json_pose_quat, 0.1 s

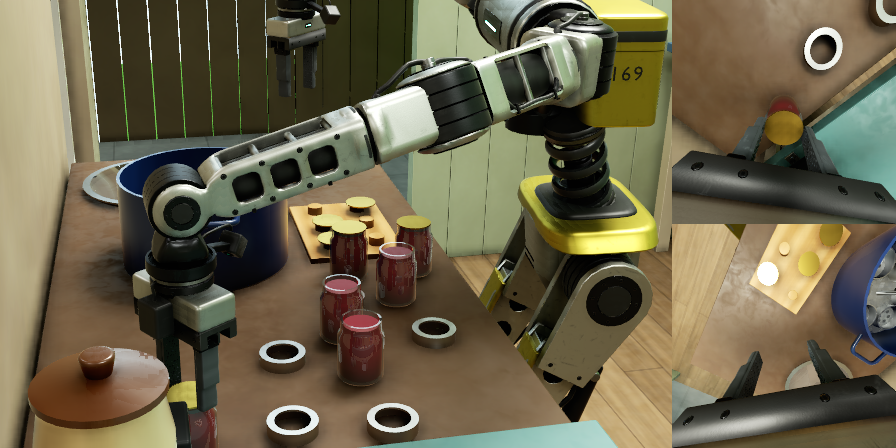R 395 -240 222, 0 0 -100, 59 81 0, 63. L 522 524 93, 1 0 -100, -68 74 -1, 51. Base. Camera 413 1402 637, -5 -92 -38, -100 5 0
{"right": {"position": [0.395, -0.240, 0.222], "rotation": [0.000, -0.308, -0.951, -0.001], "gripper": 0.063}, "left": {"position": [0.522, 0.524, 0.093], "rotation": [0.002, -0.363, 0.932, -0.002], "gripper": 0.051}, "base": [0.000, 0.000, 0.000]}

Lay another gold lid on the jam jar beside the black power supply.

{"left": {"gripper": 0.063}}
